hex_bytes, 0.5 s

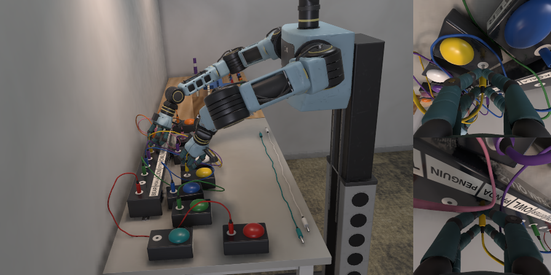R -268 603 1441, -47 83 -29, 51 -2 -86, 0, tips 19 -4 132, 19 7 132, -19 10 131, -19 -10 130. L -111 604 1234, -39 84 39, -70 0 -71, 0, tips 19 6 132, 19 -7 133, -19 -9 132, -19 11 131. Base. Camera 705, -3 38 92, 100 8 0

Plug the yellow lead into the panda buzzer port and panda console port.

8028027FB800800800FFF80080080080080080080080080080080080088B8238D1800800800FFF8007E57E08008607C78008937CD8007657CC800800800
